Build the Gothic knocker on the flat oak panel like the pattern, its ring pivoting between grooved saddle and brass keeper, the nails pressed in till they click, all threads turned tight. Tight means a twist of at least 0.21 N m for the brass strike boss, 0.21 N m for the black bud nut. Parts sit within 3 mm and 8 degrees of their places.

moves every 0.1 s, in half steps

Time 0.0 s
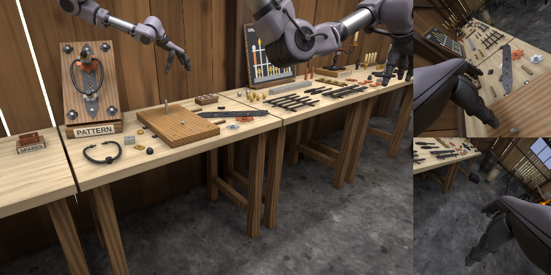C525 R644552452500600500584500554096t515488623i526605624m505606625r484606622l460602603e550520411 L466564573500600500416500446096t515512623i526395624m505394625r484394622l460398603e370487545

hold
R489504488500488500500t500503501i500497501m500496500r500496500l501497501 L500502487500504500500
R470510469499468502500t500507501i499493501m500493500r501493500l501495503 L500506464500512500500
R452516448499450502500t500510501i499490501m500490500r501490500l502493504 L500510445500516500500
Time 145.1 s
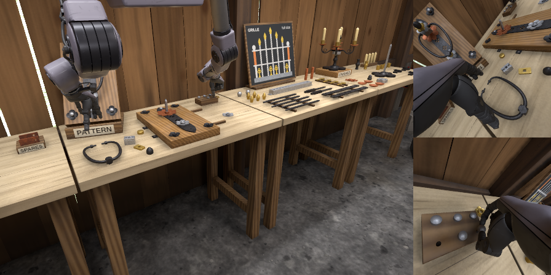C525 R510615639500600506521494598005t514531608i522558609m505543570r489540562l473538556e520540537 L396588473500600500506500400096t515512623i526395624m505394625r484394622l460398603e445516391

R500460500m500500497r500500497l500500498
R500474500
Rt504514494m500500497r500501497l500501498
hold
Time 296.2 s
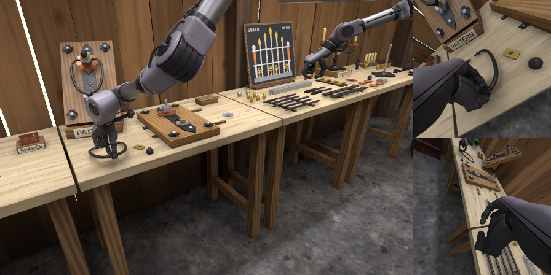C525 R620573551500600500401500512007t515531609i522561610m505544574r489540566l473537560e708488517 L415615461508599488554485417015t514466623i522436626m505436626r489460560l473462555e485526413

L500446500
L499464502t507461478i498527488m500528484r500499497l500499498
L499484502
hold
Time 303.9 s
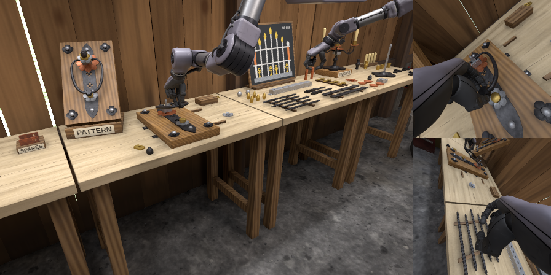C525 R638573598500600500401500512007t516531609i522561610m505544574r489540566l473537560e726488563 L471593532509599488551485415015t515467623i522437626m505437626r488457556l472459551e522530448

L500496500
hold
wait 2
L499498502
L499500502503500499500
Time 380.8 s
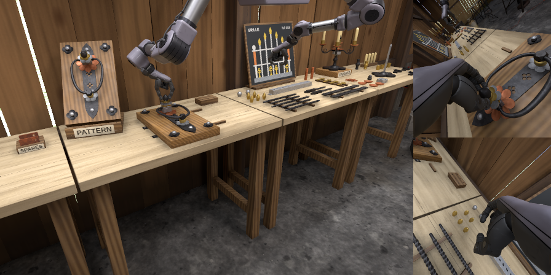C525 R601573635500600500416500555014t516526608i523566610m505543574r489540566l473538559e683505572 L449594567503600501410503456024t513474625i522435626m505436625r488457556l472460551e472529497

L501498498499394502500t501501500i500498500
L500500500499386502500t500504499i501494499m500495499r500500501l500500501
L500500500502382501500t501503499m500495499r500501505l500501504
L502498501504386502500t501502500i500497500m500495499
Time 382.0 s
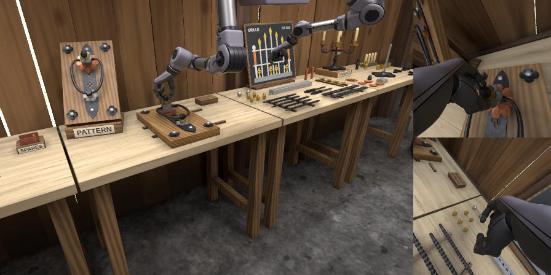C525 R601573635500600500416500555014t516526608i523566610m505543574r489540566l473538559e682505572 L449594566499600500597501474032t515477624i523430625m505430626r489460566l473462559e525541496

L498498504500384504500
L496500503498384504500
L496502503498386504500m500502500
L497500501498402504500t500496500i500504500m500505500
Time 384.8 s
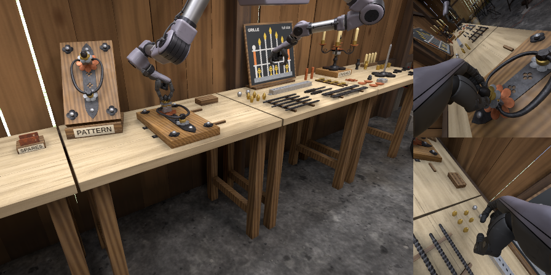C525 R601573635500600500416500555014t516526608i523566610m505543574r489540566l473538559e682505572 L449595567502600502407503464020t514471624i522435625m505437625r488458556l472461551e472531500

Lt502482495i499509498m500510497r500499500l500499500
L501500498498506499500t502480493m500510496
Lt503479493
Lt503480493
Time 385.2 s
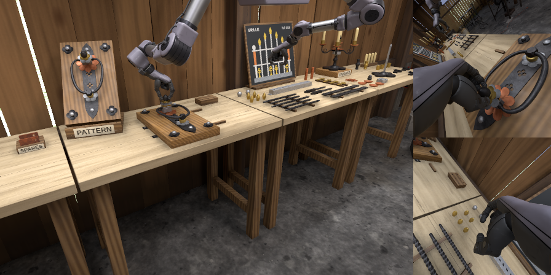C525 R601573635500600500416500555014t516526608i523566610m505543574r489540566l473538559e682505572 L449595567503600501403503475020t514471624i522435625m505437625r488457556l472460551e473532504

L501498498t501490498i500504499m500505499
Lt500501500i500500499m500500501
L501496498497482501500i500499500m500499500
L501494498499454502500
L500494496499426502500t500500499i500499500m500499499
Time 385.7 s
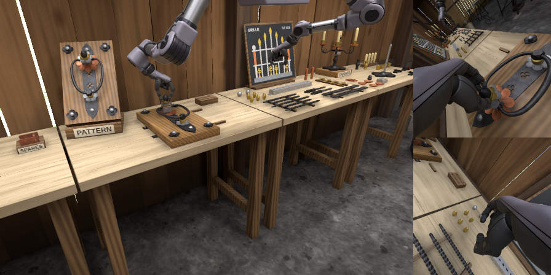C525 R601573635500600500416500555014t516526608i523566610m505543574r489540566l473538559e683505572 L449594567503600501408503461024t514474625i522434625m505436626r488457556l472460551e472530499

L500498496500402500500t500501500i500498500m500498500
L500500500502388501500t500504500i500495500m500495499r500501501l500501501
L500500500501384503500t501503500m500494499r500502505l500501504
L502498501502384501500t501502500r500503506l500501504
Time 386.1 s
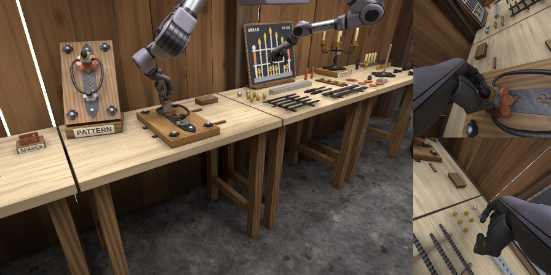C525 R601573635500600500416500555014t516526608i523566610m505543574r489540566l473538559e683505572 L449594566501600500461500408031t514476624i523430625m505431625r488458557l472461552e475520479

L504498502504390502500m500499500r500502507l500501505
L503498504504390502500i500501500r500501505l500501504
L503498504503390504500i500501500r500500504l500501504
L503496504503390504500m500501500
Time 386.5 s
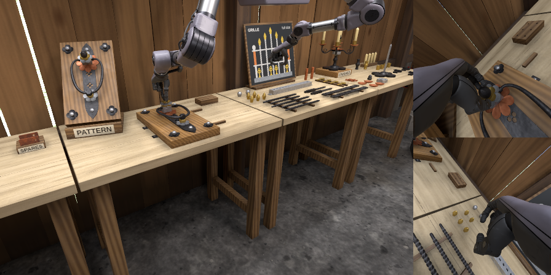C525 R601573635500600500416500555014t516526608i523566610m505543574r489540566l473538559e682505572 L449594566500600501539501408032t514477624i523430625m505429625r489460565l473462558e498528475

L501498503500386504500
L501498503500388504500
L500498504500388504500
L499498502498386504500
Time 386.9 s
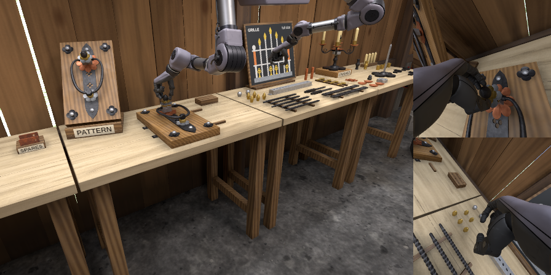C525 R601573635500600500416500555014t516526608i523566610m505543574r489540566l473538559e682505572 L449594566498600500594502466032t514477624i523430625m505430625r489460566l473462559e523540494

L498498504499384502500
L498500504499384502500
L499502502498386504500
L499502502498396504500t500497500i500503500m500503500
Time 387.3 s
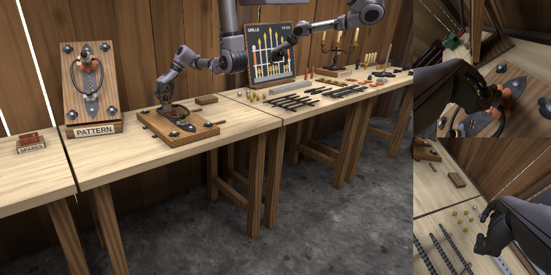C525 R601573635500600500416500555014t516526608i523566610m505543574r489540566l473538559e682505572 L449595566498600499588502548032t515477624i523430625m505430625r489460566l473462559e526545517

L499502502499412502500t500495500i500504500m500505500
L497500501497438501500i500504500
L497500501497470501500t500496500i500504500m500505500
L500500500500504500500t501500500i500504500m500505500
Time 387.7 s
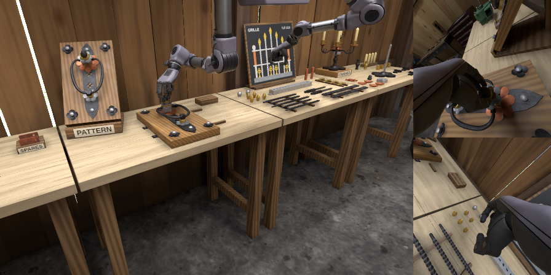C525 R601573635500600500416500555014t516526608i523566610m505543574r489540566l473538559e682505572 L449595567498600497558503582024t514474624i522434625m505434625r489460566l473462559e519546528

L501500498500538500500t501500500i500501500m500501500
L501500498500568500500t501492498i500503499m500502499
L500502500500594500500t501482495i500506498m500505497r500500497l500500497
L501502498500608500500t501477493i499510497m500508496
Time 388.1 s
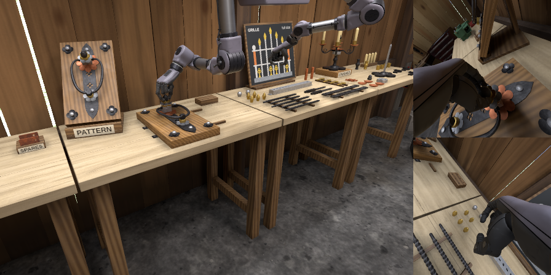C525 R601573635500600500416500555014t516526608i523566610m505543574r489540566l473538559e682505572 L449595567498600498587503549021t515472624i522435625m505437625r489460565l473462559e525545518

L501500498502614501500r500500497
L501500498502614501500i499511497m500509497r500500497l500500498
L499498497503616499500l500500498
L498500499503614499500r500500497l500500498
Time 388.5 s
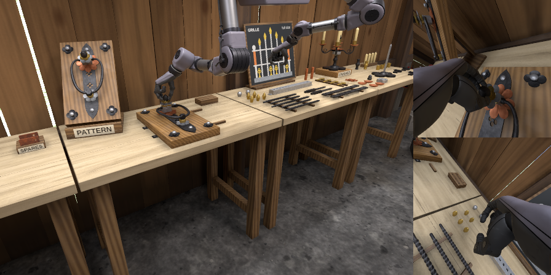C525 R601573635500600500416500555014t516526608i523566610m505543574r489540566l473538559e683505572 L449595567498600500595502469020t515471624i522435625m505437625r489460561l473462555e524540495

L500500500503614499500
L501500498501612498500r500499497l500499498
L501500498501610498500
L501500498501610498500
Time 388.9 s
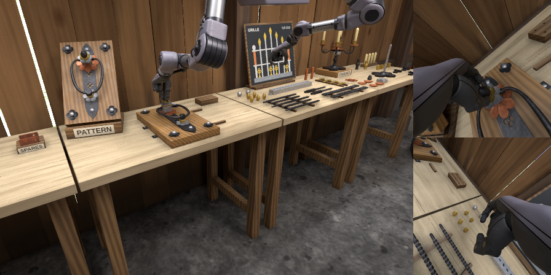C525 R601573635500600500416500555014t516526608i523566610m505543574r489540566l473538559e683505572 L449595567498600501540502409020t515471624i522435625m505437625r488459558l473461553e501530477

L501500498501608498500r500499498l500499498
L501500498500608496500
L501500498500608496500
L501500498500612496500
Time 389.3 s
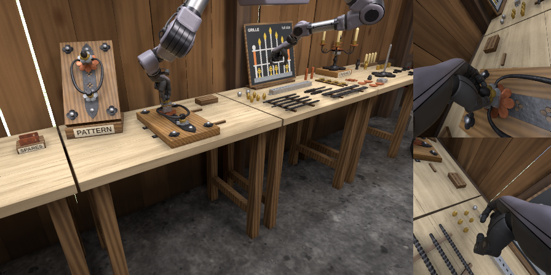C525 R601573635500600500416500555014t516526608i523566610m505543574r489540566l473538559e683505572 L449596567500600502464502407020t514471624i522435625m505437625r488458556l472460551e476521478

L501500498499616497500
L501500498499610497500
L501500498499590497500
L503500499499570497500
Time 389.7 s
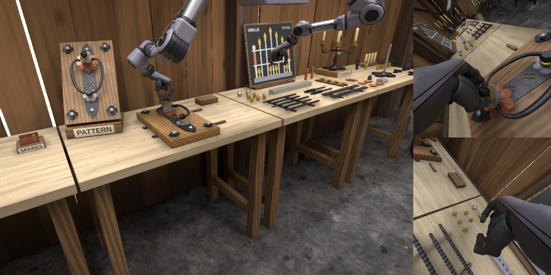C525 R601573635500600500416500555014t516526608i523566610m505543574r489540566l473538559e682505572 L449595567502600502409503459020t514471624i522435625m505437625r488458556l472460551e472530498

L503498499498538499500t502483495i499510497m500508497r500499500l500499499
Lt502480494i499511497m500509496
hold
hold
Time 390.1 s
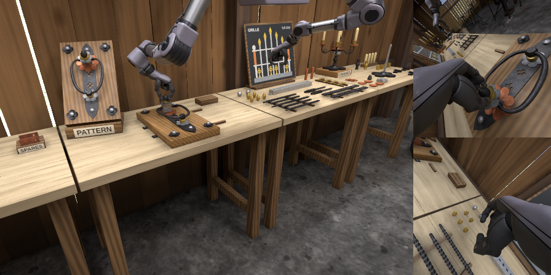C525 R601573635500600500416500555014t516526608i523566610m505543574r489540566l473538559e682505572 L449595567503600501403503475020t514471624i522436625m505437625r488457556l472459550e473532504

L502498496t502486496i500507498m500506498
L502496496500494500500t500497499i500501499m500501499
L501494498500472500500t500501500i500499500m500499500
L501492498497442501500
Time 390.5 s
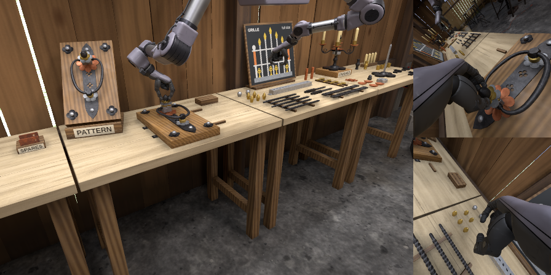C525 R601573635500600500416500555014t516526608i523566610m505543574r489540566l473538559e683505572 L449595567503600501404503471022t513473624i522435625m505437625r488457556l472459550e473531501

L499494497499414502500t501500500i500499500m500499500
L499498497502396501500t501500500i500499500m500499500
L501500498502386501500t501503500i500496500m500497500
L501500498502384501500i500495500m500496499
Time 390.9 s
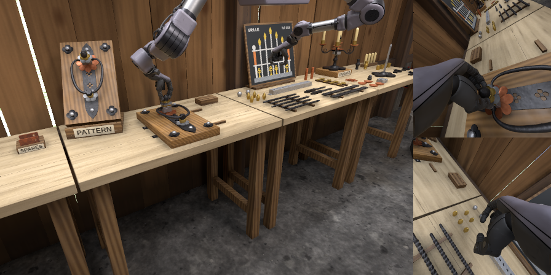C525 R601573635500600500416500555014t516526608i523566610m505543574r489540566l473538559e683505572 L449595566501600501441501419026t514474624i522433625m505433626r488457556l472459550e474521481

L502498501502388501500t500503500
L504496502504388502500i500499500
L504496504504390502500r500501501l500501501
L503496504503390504500m500500501r500501505l501502505
